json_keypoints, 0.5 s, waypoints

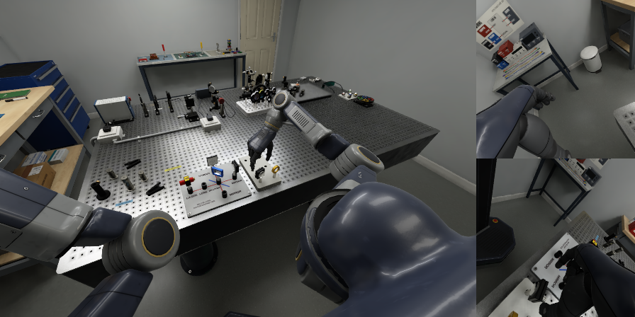R 447 -417 139, -3 0 -100, -2 100 0, 43, tips 15 7 124, 15 86 125, 6 43 74, -10 40 66, -22 40 59. L 424 254 334, 5 -6 -100, -11 -99 5, 96, tips 15 12 123, 21 -106 124, 4 -106 125, -13 -107 122, -28 -104 102. Base. Head -36 42. Camera 101 -52 608, 60 -44 -67, -59 -80 0
{"right": {"points": [451.0, -416.9, 258.6, 447.7, -448.9, 138.7, 446.2, -385.7, 138.5], "thumb": [14.5, 6.7, 123.8], "index": [14.9, 86.5, 125.0], "middle": [6.1, 43.5, 74.0], "ring": [-9.8, 40.0, 65.5], "little": [-21.6, 39.5, 59.2]}, "left": {"points": [418.1, 260.6, 454.0, 417.1, 196.1, 337.4, 430.2, 311.2, 331.3], "thumb": [15.0, 12.1, 123.0], "index": [21.1, -105.8, 124.2], "middle": [4.0, -106.3, 125.3], "ring": [-12.5, -106.9, 121.6], "little": [-28.2, -104.4, 102.2]}, "base": [0.0, 0.0, 0.000], "head": [-0.636, 0.732]}

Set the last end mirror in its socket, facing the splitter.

{"right": {"points": [450.6, -418.9, 255.8, 447.2, -451.3, 136.1, 445.3, -388.4, 135.6], "thumb": [14.5, 7.3, 123.8], "index": [14.9, 86.1, 125.0], "middle": [5.9, 43.4, 73.7], "ring": [-9.9, 40.1, 65.6], "little": [-21.4, 39.5, 58.9]}, "left": {"points": [418.4, 261.2, 453.6, 417.5, 196.4, 337.0, 430.5, 311.5, 330.8]}, "base": [0.0, -0.2, 0.000]}
